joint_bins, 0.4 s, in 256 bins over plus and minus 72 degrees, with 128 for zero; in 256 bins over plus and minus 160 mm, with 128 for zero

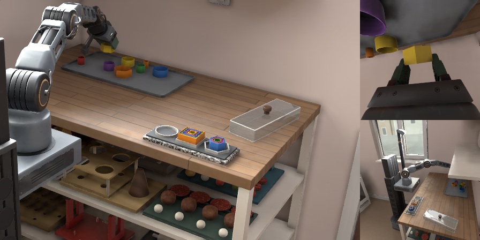R joints -20 62 45 -21 30 -146, 780 230 90, 71 7 -70, -4 100 6, 51. Torso joints 469. Base. Camera -1088 -1094 827, 80 42 -42, 49 -87 7

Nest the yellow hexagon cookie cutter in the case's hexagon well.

138 105 161 139 133 140 123 128 128 128 128
